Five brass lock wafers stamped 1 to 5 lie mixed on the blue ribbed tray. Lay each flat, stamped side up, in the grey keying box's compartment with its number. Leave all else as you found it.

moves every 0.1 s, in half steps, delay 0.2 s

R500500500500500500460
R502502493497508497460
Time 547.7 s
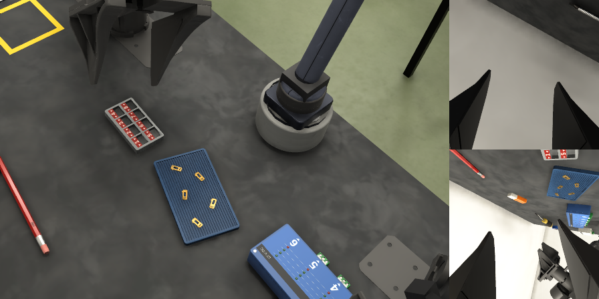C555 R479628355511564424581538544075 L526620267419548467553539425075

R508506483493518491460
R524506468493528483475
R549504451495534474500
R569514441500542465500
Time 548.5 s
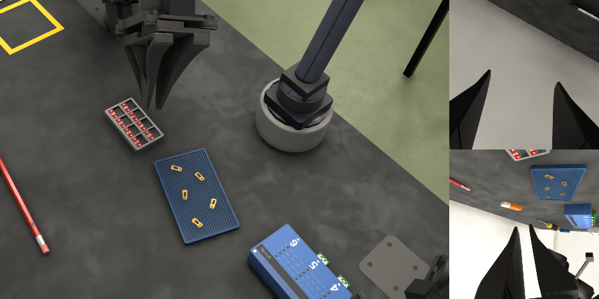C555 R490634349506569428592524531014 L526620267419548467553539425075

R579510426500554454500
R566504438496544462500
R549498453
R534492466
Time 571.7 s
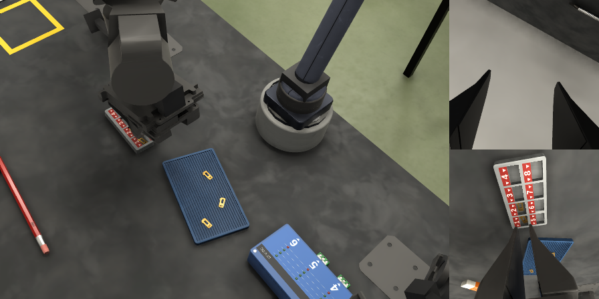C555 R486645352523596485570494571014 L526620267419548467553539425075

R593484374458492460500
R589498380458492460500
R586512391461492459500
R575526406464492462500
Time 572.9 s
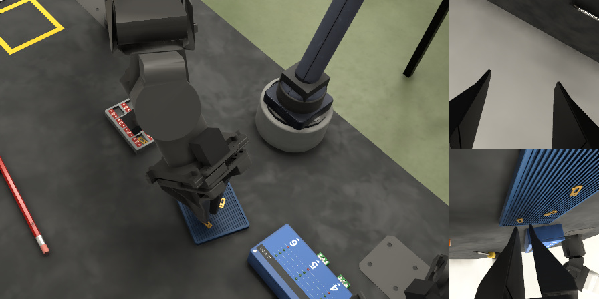C555 R507649325554573459562498578014 L526620267419548467553539425075

R509518502505502496500
R507522496505504496500
R507524494
R507524494505504496500
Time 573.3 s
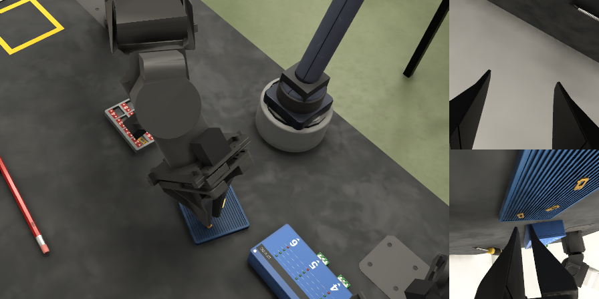C555 R508649324555572458562498578014 L526620267419548467553539425075

R507520494
R505516496503502497500
hold
hold
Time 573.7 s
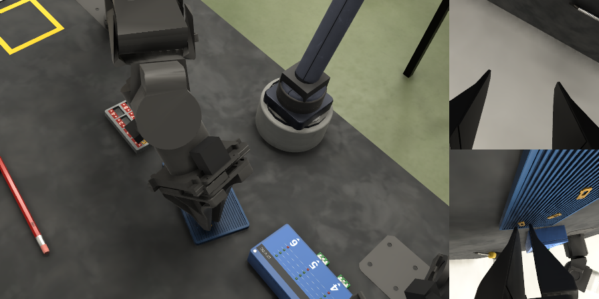C555 R508651323554573458563497577014 L526620267419548467553539425075

hold
R498510499505508503500
R493508496504514507500
R495508497
R499508498
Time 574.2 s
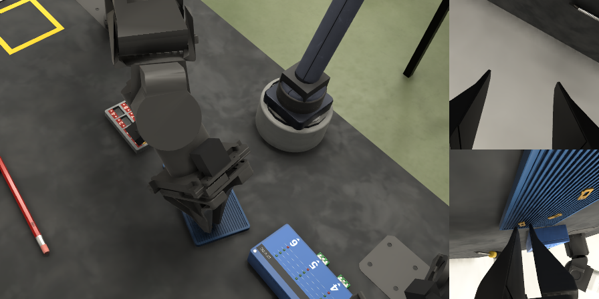C555 R508651323554573458564497577014 L526620267419548467553539425075

hold
hold
hold
hold
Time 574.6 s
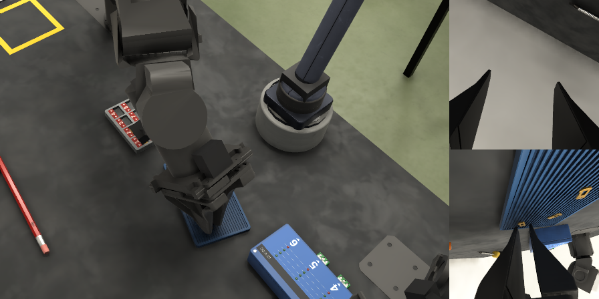C555 R508651322552574456567498575014 L526620267419548467553539425075

R497496505503506503500
R496486507502508501500
R496484507
R496484507502508501500
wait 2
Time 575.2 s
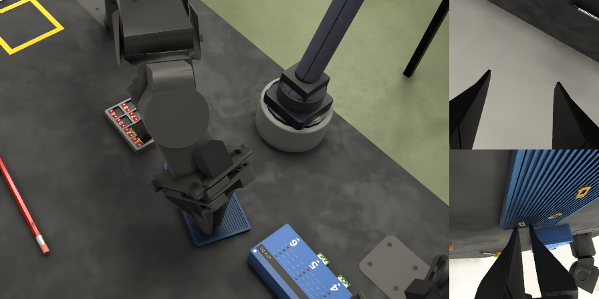C555 R508651323551574456568497573014 L526620267419548467553539425075

R497496505503504503500
R495500504
R495502504503502503500
hold
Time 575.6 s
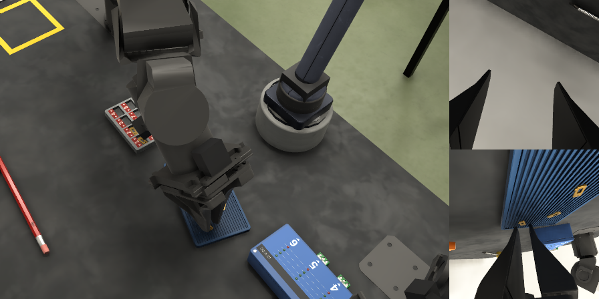C555 R507651323550575456569497572014 L526620267419548467553539425075

hold
R501506504502496501500
R505512505502490501500
R505514505
R506516507
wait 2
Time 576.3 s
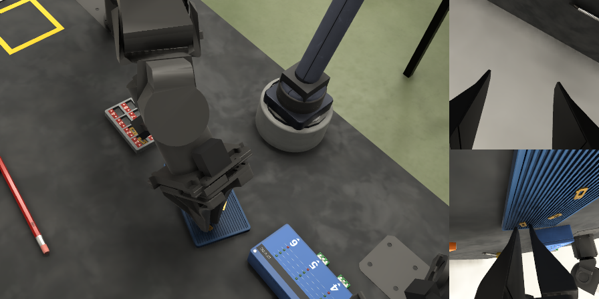C555 R507651323550575456568498573014 L526620267419548467553539425075

R505510503502496506500
R502508499499500511500
R502506499
hold
hold
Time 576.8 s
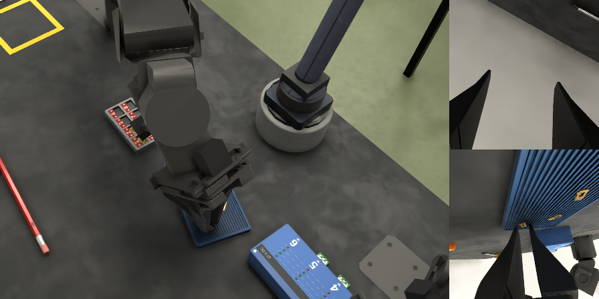C555 R507651323549575456568500574014 L526620267419548467553539425075

hold
R502506501502506508500
R505506503502510508500
hold
hold
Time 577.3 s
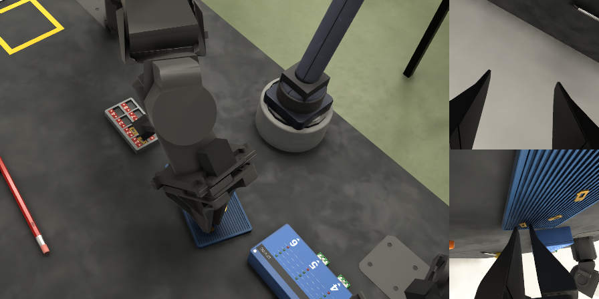C555 R508651323547576455568501573014 L526620267419548467553539425075

hold
hold
R501502502502502501497
R502498499500498500500
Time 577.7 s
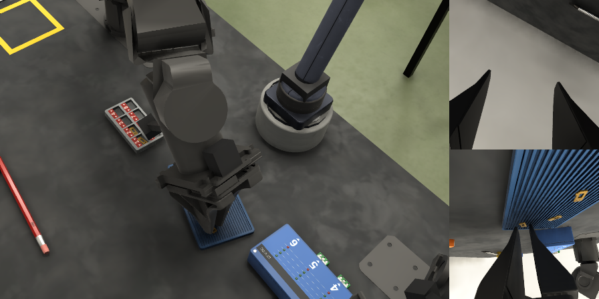C555 R508651322545576453570503572014 L526620267419548467553539425075

R501496498498498501497
hold
hold
hold
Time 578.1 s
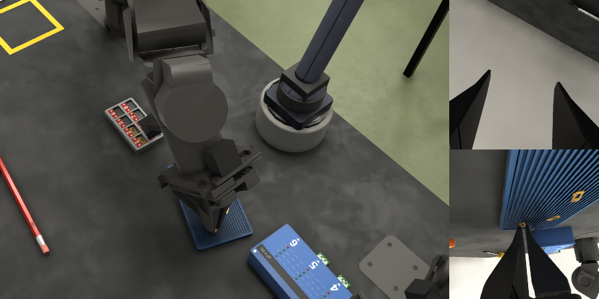C555 R508651322545576453570502572006 L526620267419548467553539425075

hold
R488482510504498505500
R474468524507498509500
R453454548513500515500
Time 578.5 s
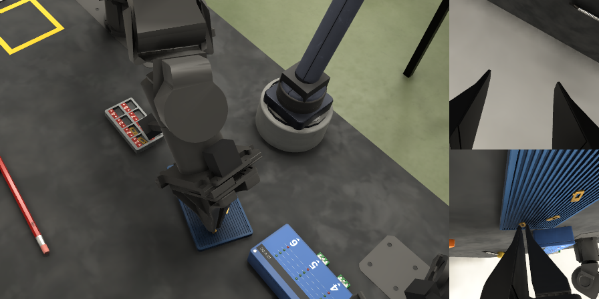C555 R508651322545576453570503572006 L526620267419548467553539425075

R435442572518502520500
R419446597524504526500
R407464622531504531500
R403484637538504533500
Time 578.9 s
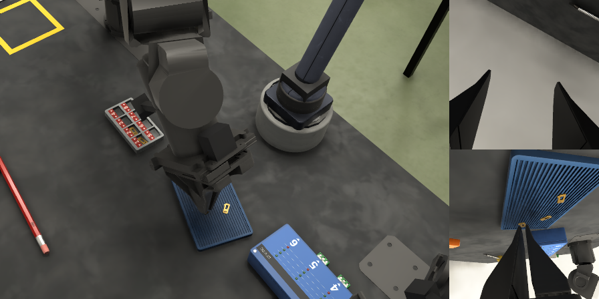C555 R502646329540581458570502571006 L526620267419548467553539425075

R399500645543504534500
R399514645545506533500
R401526642547506533500
R412532631544506529500
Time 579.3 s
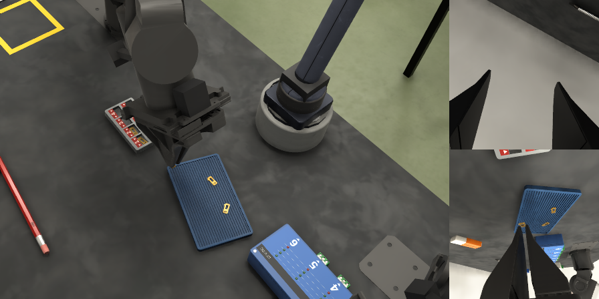C555 R491643343529590467572503569006 L526620267419548467553539425075

R427532612539504527500
R446526588531502520500
R462520565
R475512544513500511500
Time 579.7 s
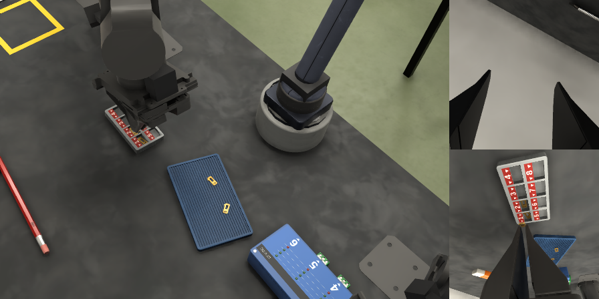C555 R481647357517597482575499567006 L526620267419548467553539425075

hold
hold
hold
R495510505504504501500
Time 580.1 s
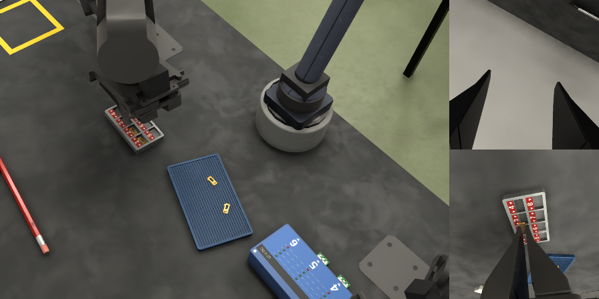C555 R479648361514598487575498566006 L526620267419548467553539425075

R499516498504508501500
R501520496506508500500
R499522496
R499518496504508499500
hold
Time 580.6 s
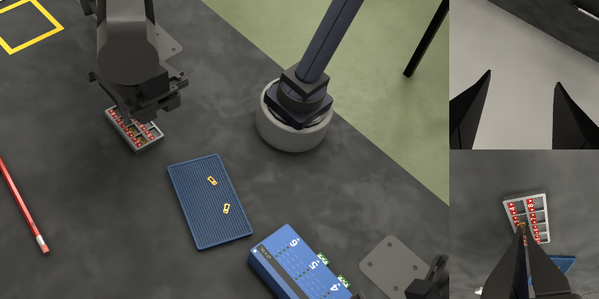C555 R479649362514598489575497566006 L526620267419548467553539425075

R499508496500506500500
hold
hold
R504504501501508498500
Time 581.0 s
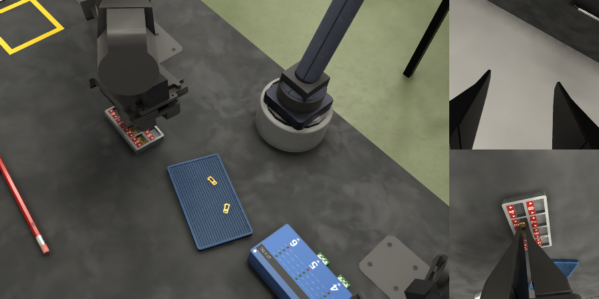C555 R479650361514598489576496565006 L526620267419548467553539425075

R508502500501510496500
R509502502500510494500
hold
hold
hold
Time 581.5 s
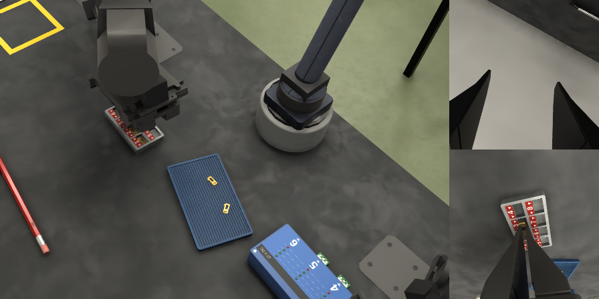C555 R479650361514598489578496563006 L526620267419548467553539425075

R503498497498502499500
R500494494496500499507
hold
hold
